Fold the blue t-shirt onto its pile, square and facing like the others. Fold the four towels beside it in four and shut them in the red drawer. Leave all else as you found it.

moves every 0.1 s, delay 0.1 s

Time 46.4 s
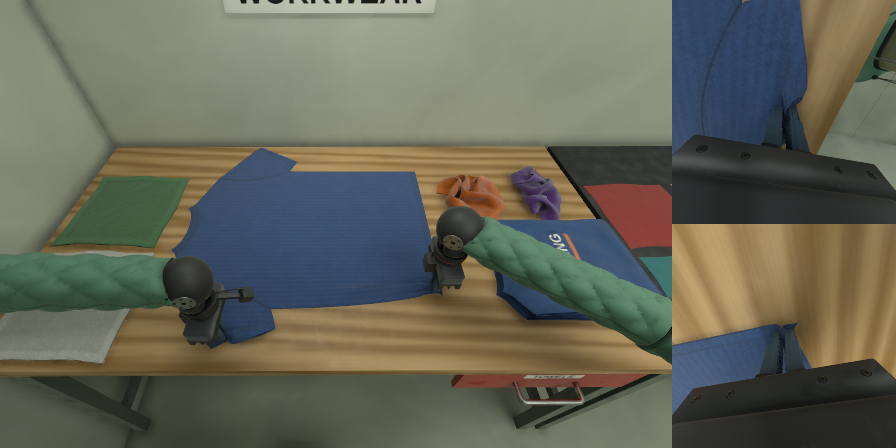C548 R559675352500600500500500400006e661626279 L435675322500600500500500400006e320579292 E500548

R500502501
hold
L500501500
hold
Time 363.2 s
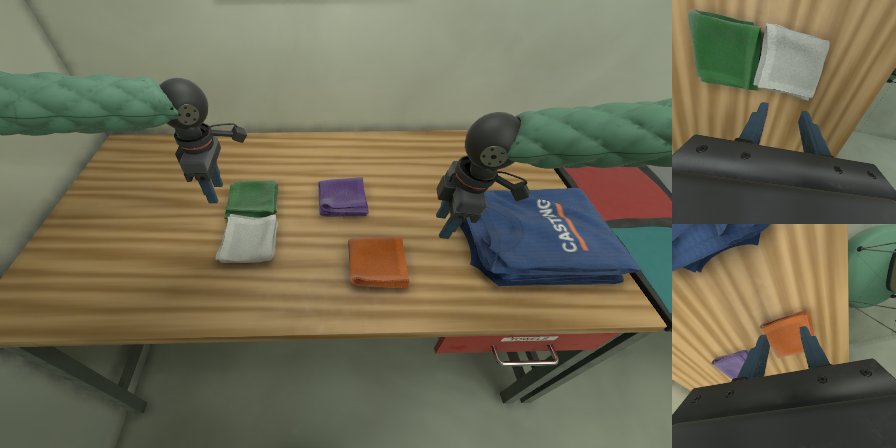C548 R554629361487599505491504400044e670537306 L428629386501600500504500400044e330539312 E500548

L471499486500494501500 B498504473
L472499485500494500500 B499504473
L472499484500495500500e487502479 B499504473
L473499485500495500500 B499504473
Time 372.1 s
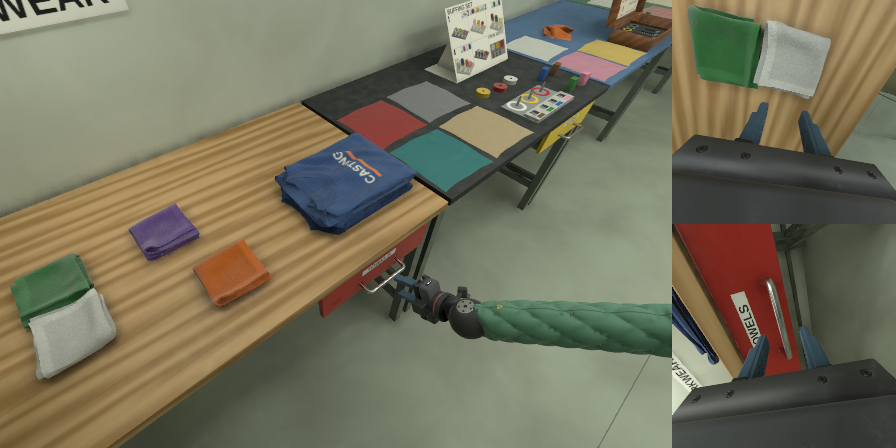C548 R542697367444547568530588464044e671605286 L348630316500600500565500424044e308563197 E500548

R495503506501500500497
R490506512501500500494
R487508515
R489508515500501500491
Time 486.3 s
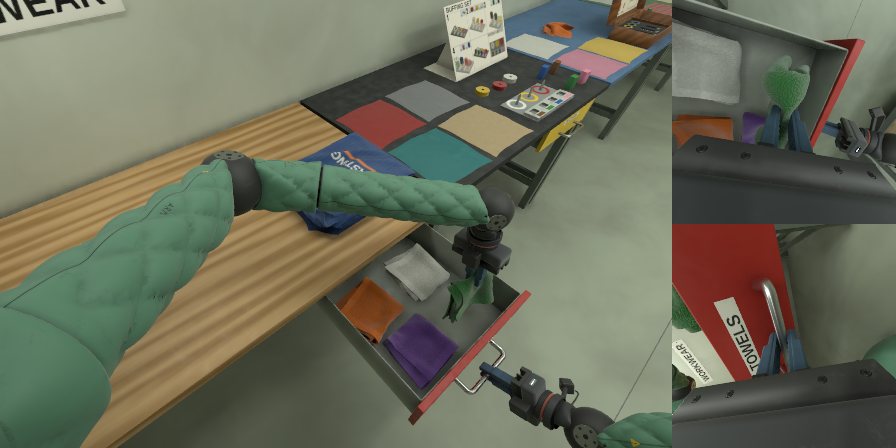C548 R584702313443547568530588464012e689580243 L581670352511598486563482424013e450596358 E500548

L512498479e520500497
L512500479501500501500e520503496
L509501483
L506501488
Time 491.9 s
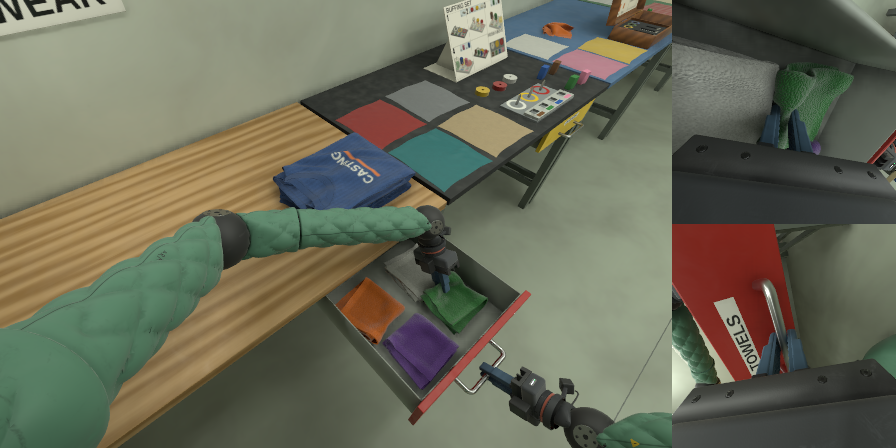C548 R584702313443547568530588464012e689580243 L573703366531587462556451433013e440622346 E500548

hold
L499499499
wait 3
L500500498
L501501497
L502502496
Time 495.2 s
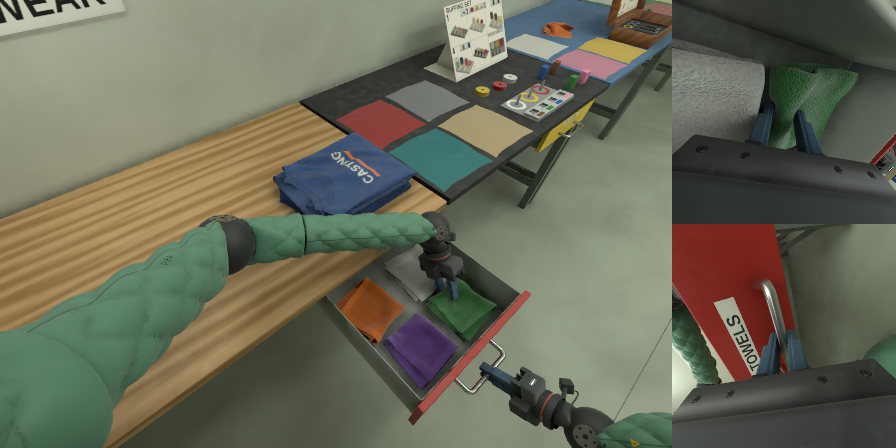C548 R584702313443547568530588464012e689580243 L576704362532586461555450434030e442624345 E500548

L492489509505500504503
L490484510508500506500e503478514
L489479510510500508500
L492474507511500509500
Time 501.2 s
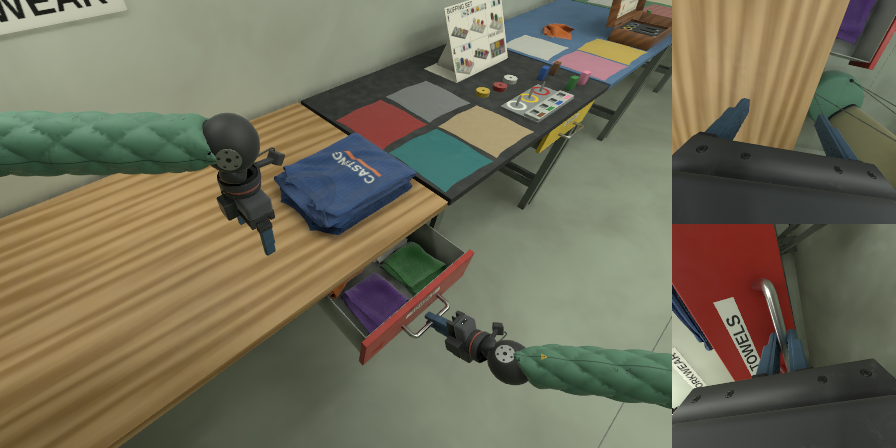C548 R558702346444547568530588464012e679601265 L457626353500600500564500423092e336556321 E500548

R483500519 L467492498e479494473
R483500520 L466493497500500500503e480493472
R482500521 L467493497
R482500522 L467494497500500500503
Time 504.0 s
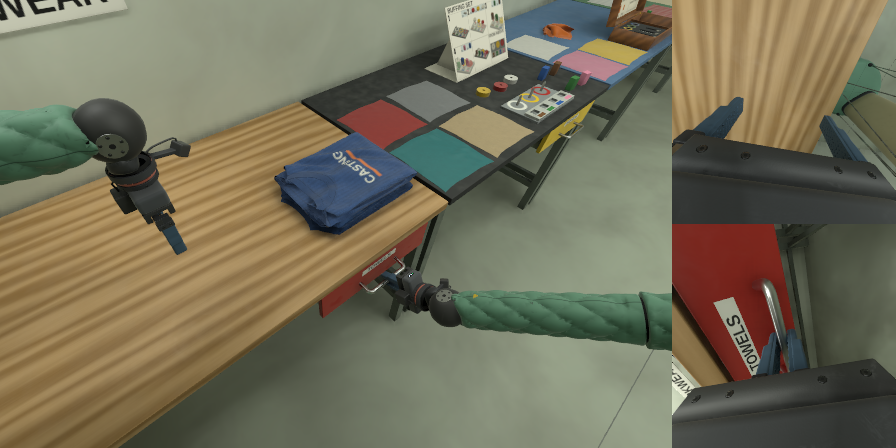C548 R533702377444547568530588464012e663612293 L419620350500600500563500423108e313552283 E500548

L502499499
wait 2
R500500499500500500510
hold
R500499499500500500512
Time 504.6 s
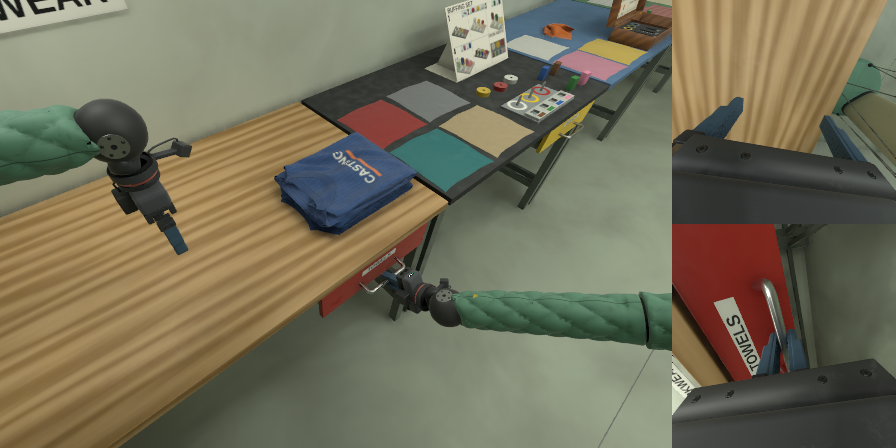C548 R533702377444547568530588464012e663612293 L419620350500600500563500423108e313552283 E500548

R501499499
R501498498500500500512
hold
R501498497500500500505
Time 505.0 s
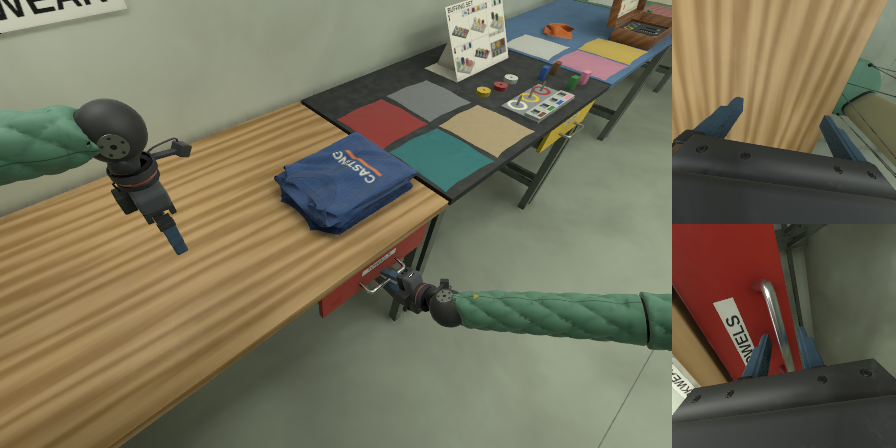C548 R534702376444547568530588464036e663611293 L419620349500600500563500423108e313552283 E500548

R506495493
R511491487500500500509
R517486480
R521482475500500501511e518483482
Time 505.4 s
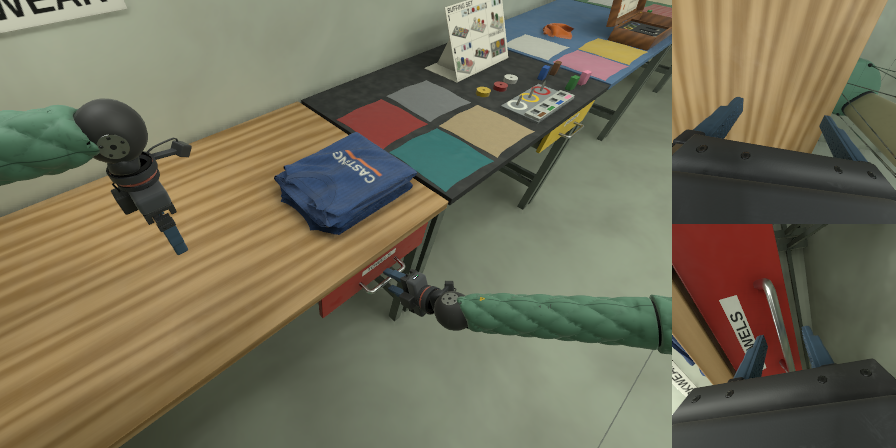C548 R536700372444547568530588464050e665610291 L419620349500600500563500423108e313552283 E500548

R522479474499500500500
R522477476498500499513
R521476478496501498500
R522475478494501498513
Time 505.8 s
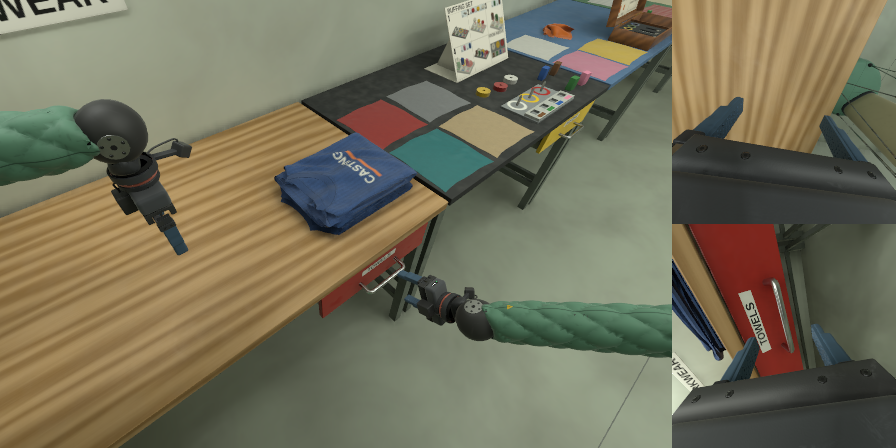C548 R545692363444549567531587462074e673601283 L419620350500600500563500423108e312552283 E500548

R522473480493501497500
R523473481491501495516 L500499499
R523472483489502494500e514461492
R522472485488502494507e513465489
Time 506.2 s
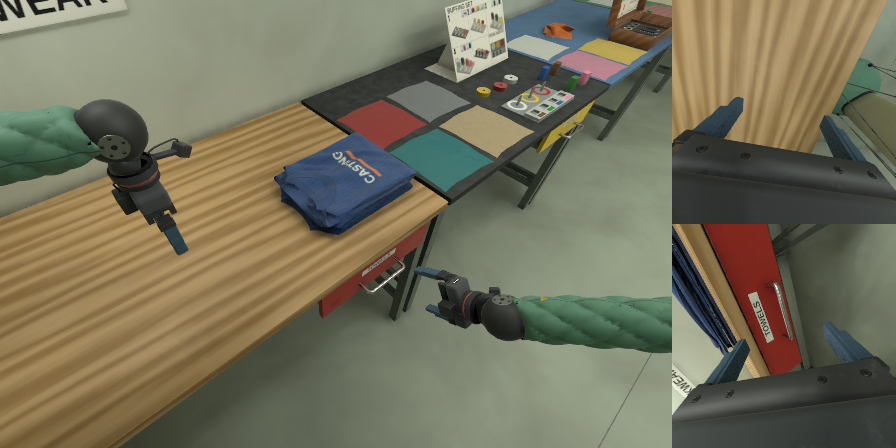C548 R554681355449559562535580452103e681586278 L419620350500600500563500423108e312552283 E500548

R518476487490502495500e509473491
R512482491492501496500
R506490495
hold
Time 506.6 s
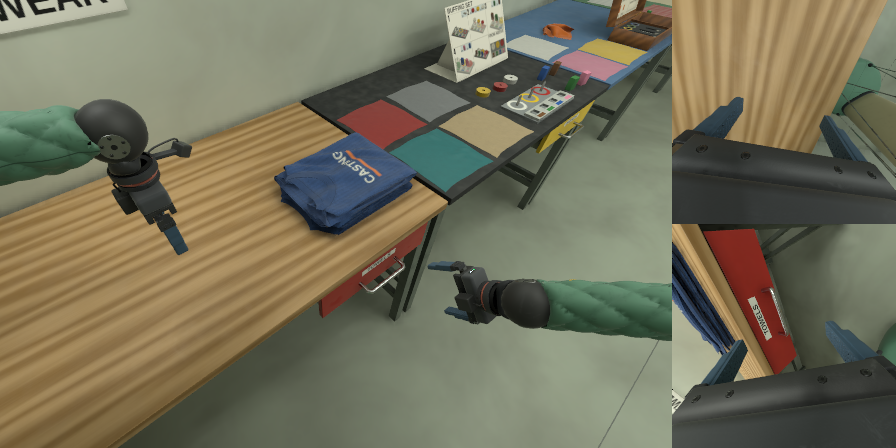C548 R561672351454570555538571441110e685574273 L419620350500600500563500423108e312552284 E500548

hold
hold
hold
hold
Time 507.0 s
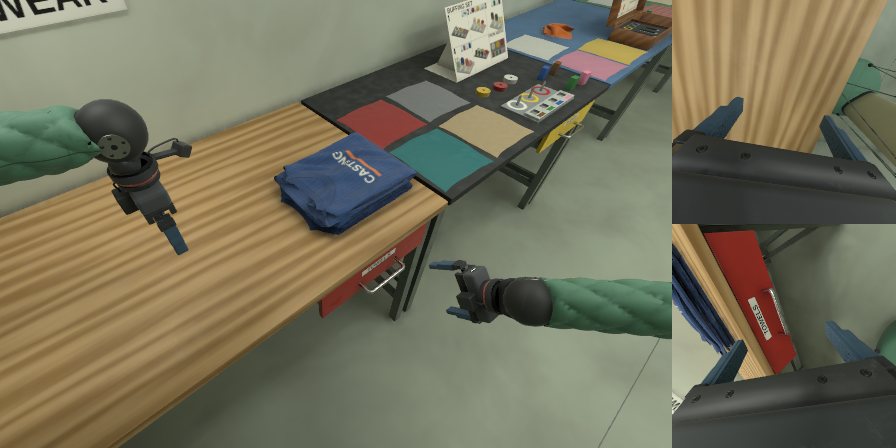C548 R561672350454571554538571440110e686572273 L419620350500600500563500423108e312552283 E500548

hold
hold
hold
hold
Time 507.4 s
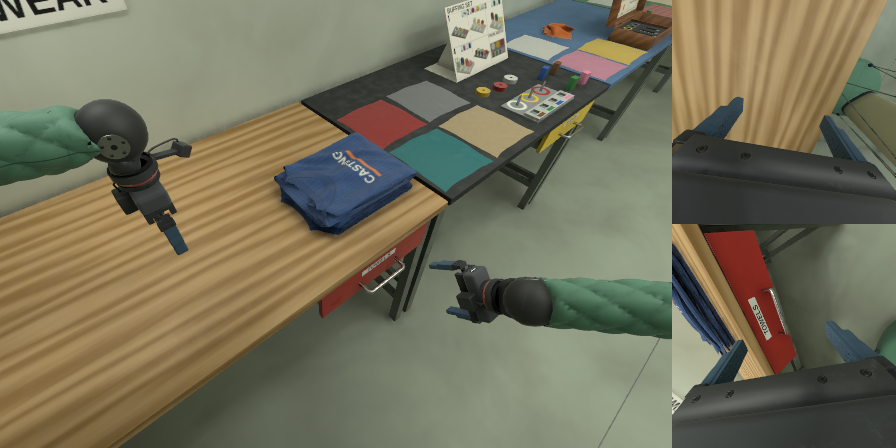C548 R561672350454571554538571440110e686572273 L419620350500600500563500423108e312552283 E500548

done
